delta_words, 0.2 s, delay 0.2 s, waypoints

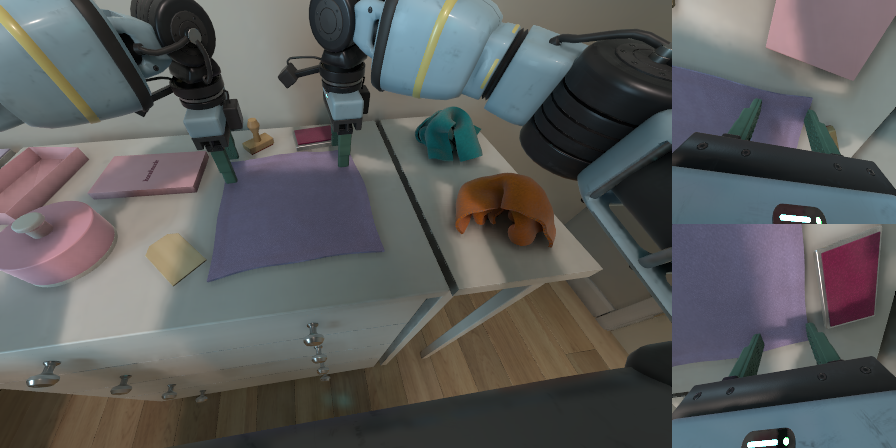R 8 295 416, -1 100 0, -18 0 98, 60. L -199 299 376, -1 100 0, -20 0 98, 60. Base. Head -8 52. Camera 1146, 0 79 61, 100 0 0

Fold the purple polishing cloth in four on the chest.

R down 10 near 4 tipaway 0 L right 2 down 8 near 4 cw 1 B500500500
